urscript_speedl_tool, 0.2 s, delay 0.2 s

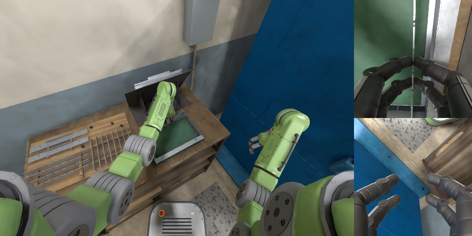R 418 654 287, 0 100 0, -97 0 22, 40, tips 18 -28 146, 18 28 147, -18 28 147, -18 -28 147. L -50 699 493, -1 100 -2, -49 1 87, 0, tips 18 5 145, 18 -6 145, -18 -6 145, -18 5 145. Base. Head 0 53. Camera 761, 0 80 60, 100 -1 0

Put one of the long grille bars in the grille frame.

speedl(in_tool([0.000, 0.000, 0.000, 0.00, 0.00, 0.00]), a=5) # right
rq_move(174) # right
set_thumb([0.000, 0.000, 0.000]) # right
set_index([0.000, 0.000, 0.000]) # right
set_middle([0.000, 0.000, 0.000]) # right
set_ring([0.000, 0.000, 0.000]) # right
speedl(in_tool([-0.002, 0.002, 0.025, 0.00, 0.00, 0.00]), a=5) # left
rq_move(255) # left
set_thumb([0.000, 0.000, 0.000]) # left
set_index([0.000, 0.000, 0.000]) # left
set_middle([0.000, 0.000, 0.000]) # left
set_ring([0.000, 0.000, 0.000]) # left
set_base([0.000, 0.000, 0.00])
set_head([0.00, 0.00])
